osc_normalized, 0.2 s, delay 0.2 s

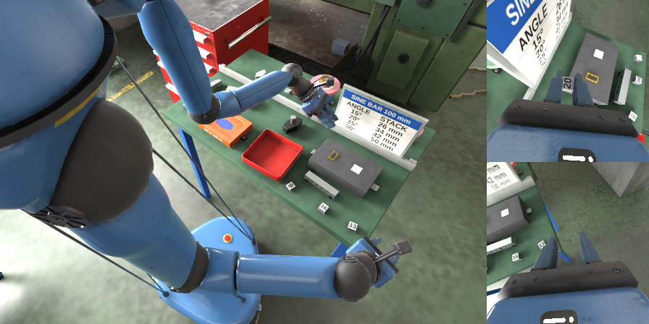R 548 -181 145, 67 37 -65, 49 -87 0, 42. L 539 286 127, 64 -40 -66, -53 -85 0, 23. Base. Camera 223 -366 848, -1 58 -82, 100 -6 -6

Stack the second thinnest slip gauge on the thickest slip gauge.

[-0.038, 0.151, -0.100, -0.005, -0.003, 0.204, 0.10, 0.060, -0.256, -0.048, -0.008, -0.007, -0.131, 0.72, 0.000, 0.000, 0.000]
